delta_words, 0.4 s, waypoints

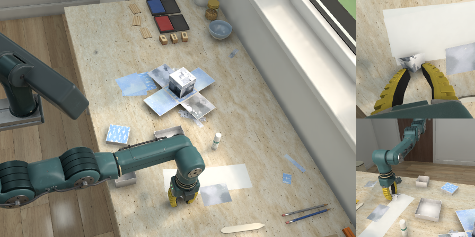R 135 1161 577, 0 100 0, 96 0 28, 31. Camera 1168, 9 78 62, 99 -11 0

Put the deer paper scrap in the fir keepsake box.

R left 3 down 5 near 1 tipleft 1 close 19
